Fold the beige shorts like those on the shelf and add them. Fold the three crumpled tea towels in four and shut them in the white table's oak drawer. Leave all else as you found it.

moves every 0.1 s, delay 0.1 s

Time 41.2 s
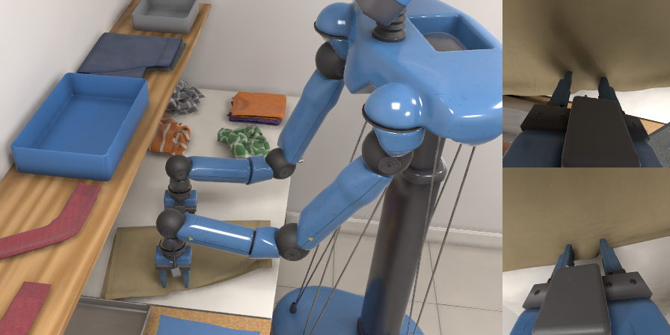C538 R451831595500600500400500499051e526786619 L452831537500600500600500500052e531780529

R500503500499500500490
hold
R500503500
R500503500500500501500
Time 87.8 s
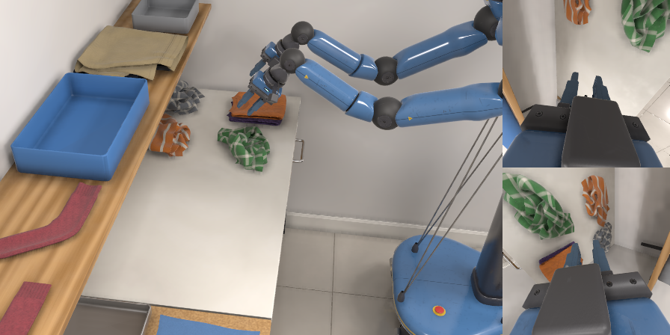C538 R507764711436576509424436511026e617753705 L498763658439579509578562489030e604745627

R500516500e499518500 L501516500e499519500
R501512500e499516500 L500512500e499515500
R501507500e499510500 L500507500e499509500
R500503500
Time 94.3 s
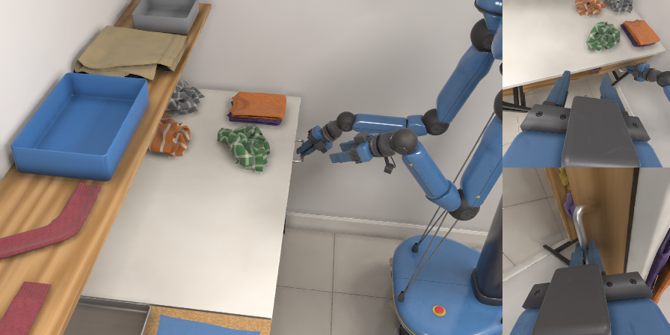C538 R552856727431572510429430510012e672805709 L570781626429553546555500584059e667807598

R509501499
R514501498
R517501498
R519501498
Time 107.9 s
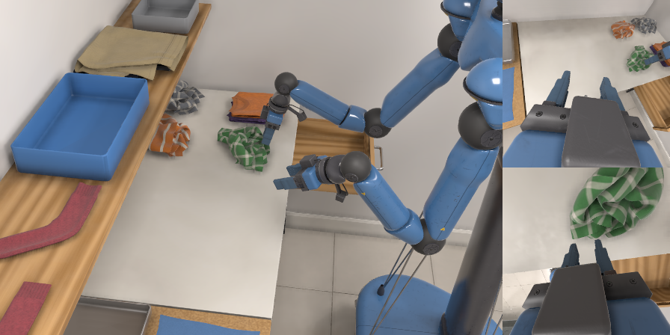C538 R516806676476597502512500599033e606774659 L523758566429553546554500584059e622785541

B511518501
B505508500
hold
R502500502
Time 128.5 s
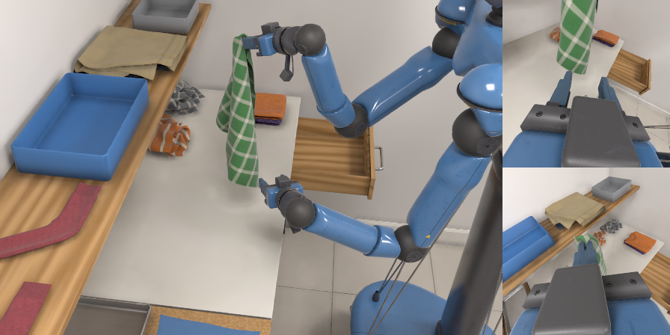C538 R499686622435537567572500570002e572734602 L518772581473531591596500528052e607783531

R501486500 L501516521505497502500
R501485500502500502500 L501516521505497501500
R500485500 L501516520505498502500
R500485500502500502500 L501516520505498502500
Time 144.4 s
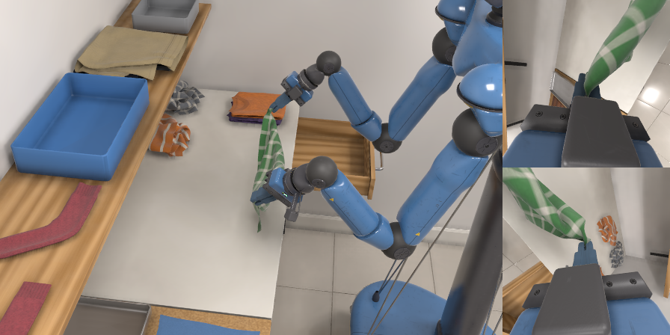C538 R520762659431572503431433529002e613780647 L506762549434567535572570501006e599781531

R496512508503498500500 L494513491
R494516507502498500500 L492516494499500500500
R491518505501498500500 L490518497499500499500
R488520503501499499500 L487520500498500499500
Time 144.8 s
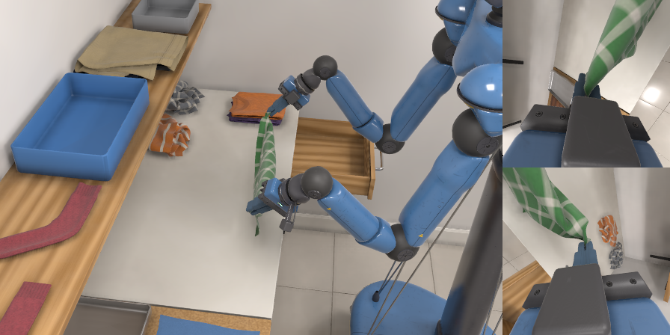C538 R517770662431572502430433525002e616781647 L502769546435568534572569501006e601781530

R485522503 L484521501498500499500
R482523502500500499500 L482523502498499498500
R480523502500500499500 L481523503498499498500
R479523502500500499500 L481523503498500498500
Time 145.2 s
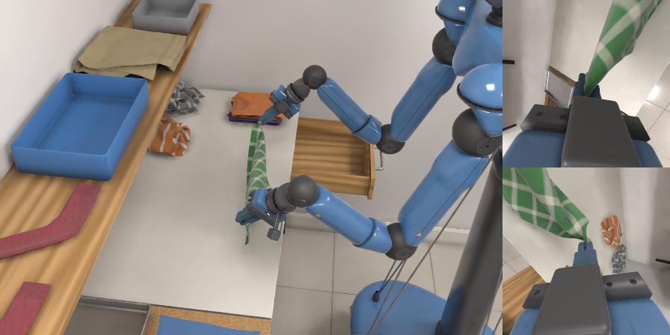C538 R511779663432573502429434524002e615781647 L495778546436570532574567499006e600781531

R480523502500500499500 L481523502498500498500
R481522502500500499500 L481522502498499498500
R481522502501500498500 L481522503498498498500
R482523502 L481523503
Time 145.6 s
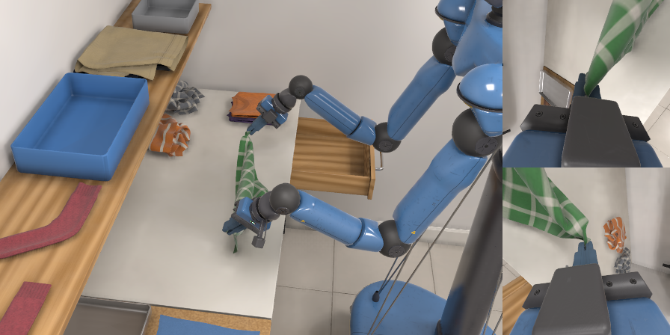C538 R502789664434575502428435524002e612780647 L487789548439573529576565498006e596779532

R481523503501499498500 L481523502499499498500
R481522503500499498500 L481522502498499498500
R481522503500500498500 L480521502498499498500
R481522503501500498500 L481523502499499498500
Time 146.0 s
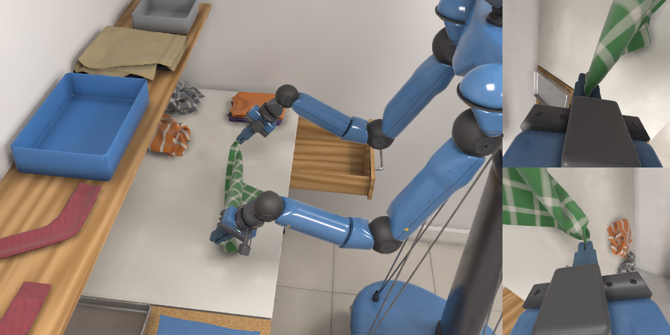C538 R493799665436577502426437523002e607778648 L478799549440576527578563498006e591777533

R480522502 L480523502499498498500
R480523502500499498500 L480522502498498498500
R479523502500499498500 L480522502498499498500
R479522503 L479522503498499498500
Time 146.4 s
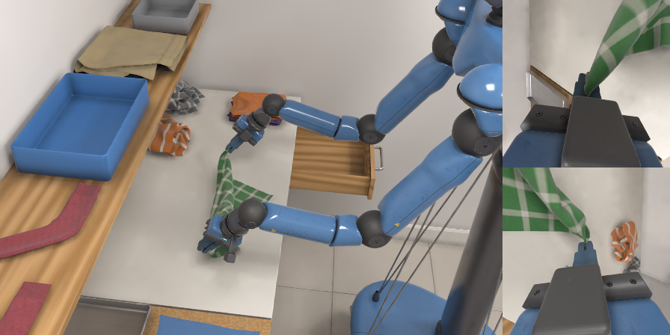C538 R484809666438579502423440522002e599774649 L469809550442578524580560498006e583773534

R479522503501500498500 L479522503498499498500
R480521502 L480521503499499498500
R482518502500499499500 L482519502499499498500
R486514502500499499500 L486514501499499499500
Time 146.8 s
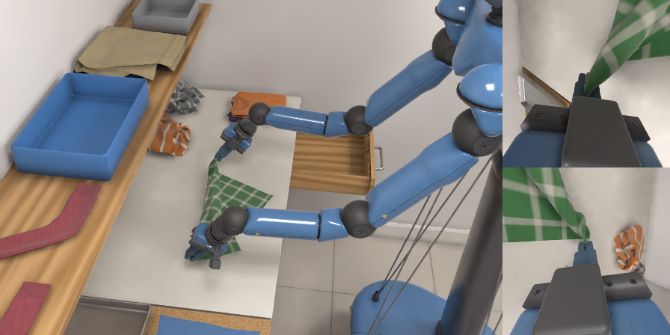C538 R474820668440580502422441521002e587765651 L459820551445581521582557498006e570763536

R490509502 L491509501
R496505500 L496504500
hold
hold
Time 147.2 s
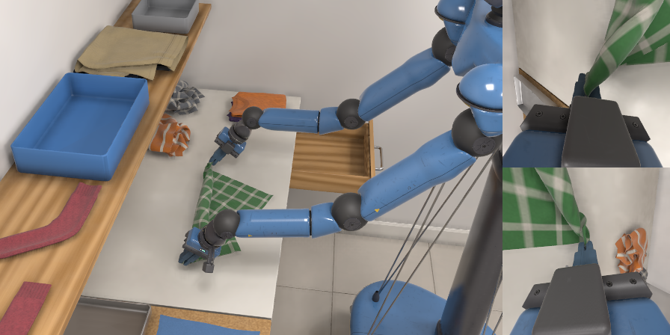C538 R471823668441581502421442521002e583761652 L456823552445581520582557498006e567760536

R501499500500500499500
hold
L500500500500500499500
hold
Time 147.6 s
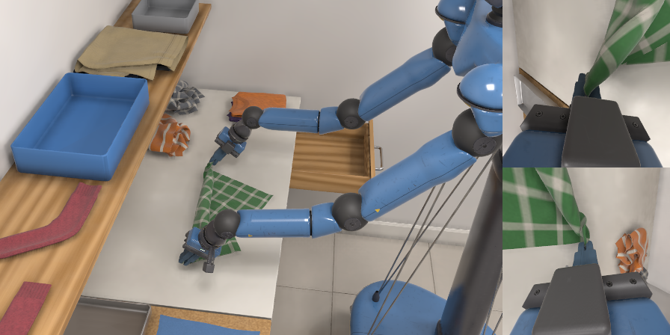C538 R471823668441581502421442521002e583761652 L456823551445581520582557498006e567760536

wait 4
L500499500500500500529
hold
hold
L501498500
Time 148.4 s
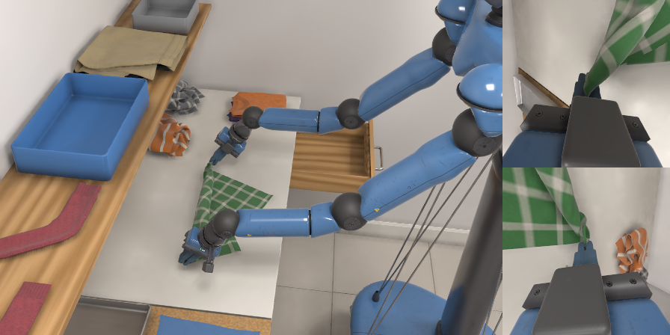C538 R471823668441581502421442521002e583761652 L456822551445581520583556498006e567760536

hold
L500497500
L501492496
L504486491
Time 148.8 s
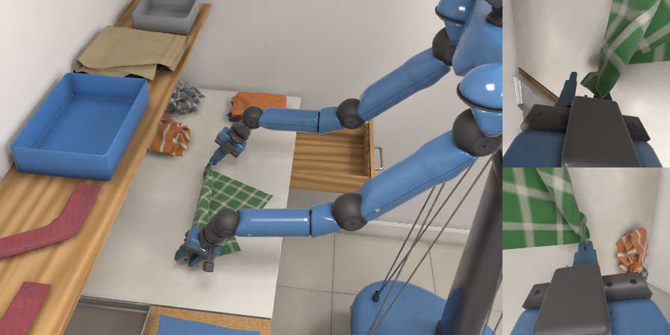C538 R471823668441581502421442521002e583761652 L456822551445581520583556498035e567760536

L507483488
L510482488499499499500
L513488492499496495500
L517497497499493490500
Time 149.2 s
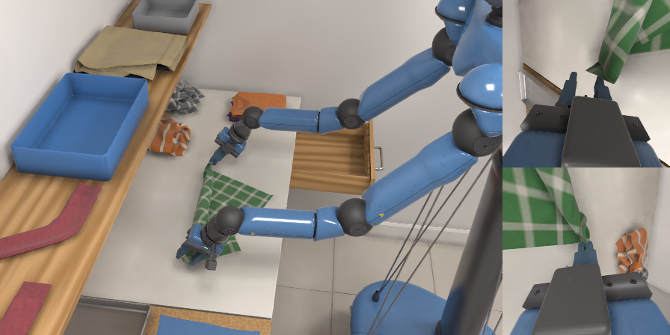C538 R471823668441581502421442521002e583761652 L459815547445581520583556498035e571763534

L518501502498492487500
L519502505498492486497
L520501508499492487500
L522502511499491487500
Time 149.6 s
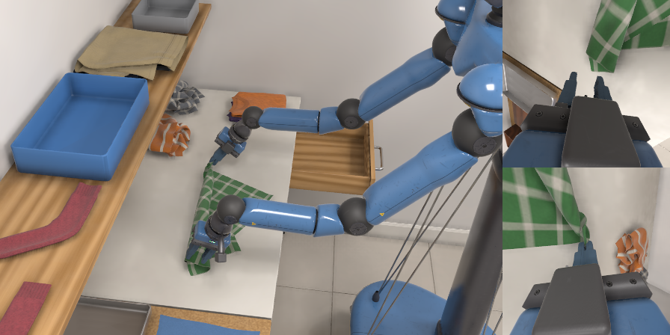C538 R471823668441581502421442521002e583761652 L467815547459590512591541507035e571763536

L523503516498491486500
L524503520498492486500
L525503525498492487500
L526503530499492487500
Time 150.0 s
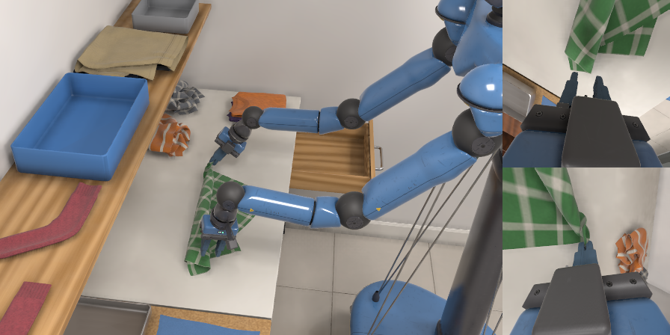C538 R471823668441581502421442521002e583761652 L477816553477597505596522519032e570762541

L526503534499492487500
L524504535499493488500
L520504530499495491500
L514502522499496494500
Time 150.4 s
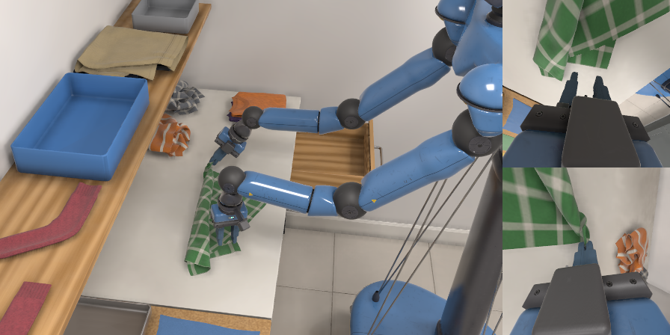C538 R471823668441581502421442521002e583761652 L488818568495600501595505530032e569760548

L507501512
hold
hold
hold
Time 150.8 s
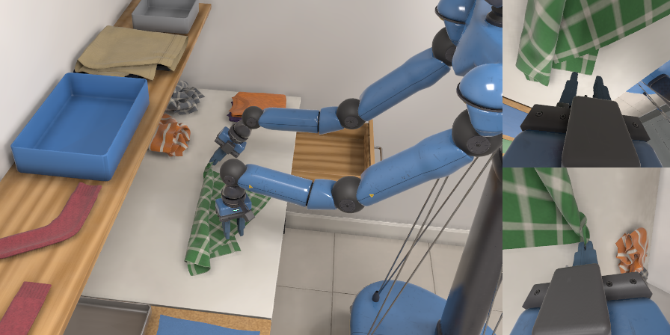C538 R471823668441581502421442521002e583761652 L492818574500600500594500533032e568759551

hold
L501504500
L501509500
L501515499
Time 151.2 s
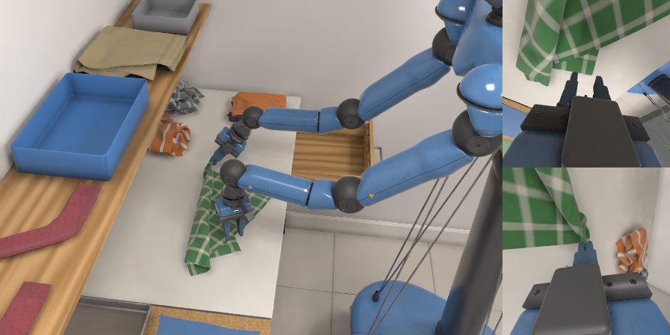C538 R471823668441581502421442521002e583761652 L492820574500600500594500533032e568759551

L501519498
L501519498
L501517499
L501514500
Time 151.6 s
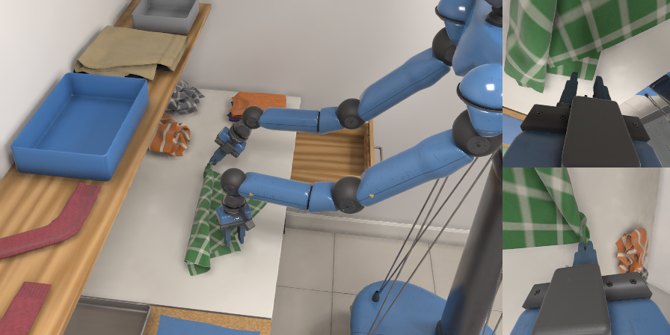C538 R471823668441581502421442521002e583761652 L492828573500600500594500533032e568759551

L501511500
L500508500
L500505500
L500503500
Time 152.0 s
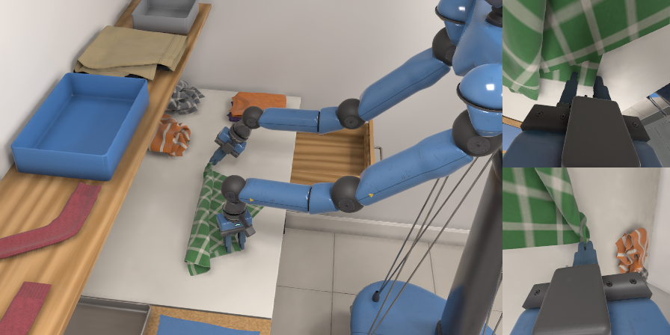C538 R471823668441581502421442521002e583761652 L492832573500600500594500533032e568758551

L500502500500500500497
L500502500
hold
hold
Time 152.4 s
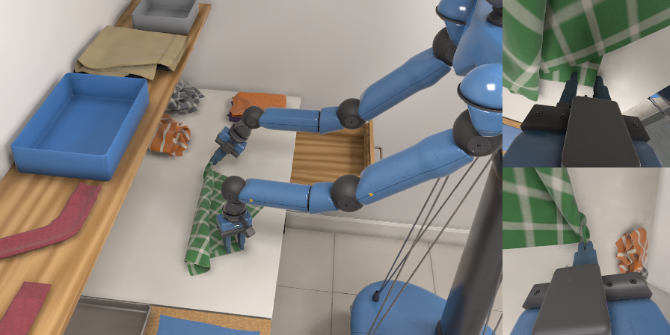C538 R471823668441581502421442521002e583761652 L492832573500600500594500533030e567758551

hold
hold
L501502500500500499490
L501502500500500499490
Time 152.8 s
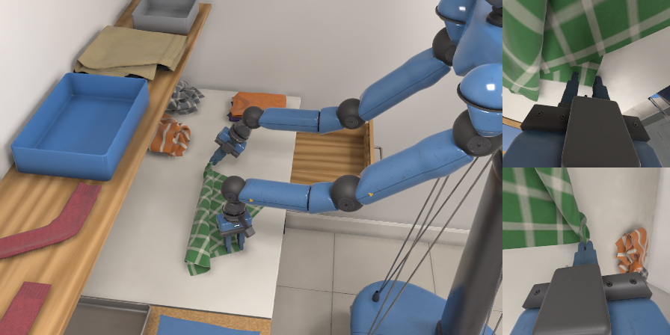C538 R471823668441581502421442521002e583761652 L492832573500600500594500533020e567757551

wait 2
L501503500500500500492
hold
L501503500500500500492
hold
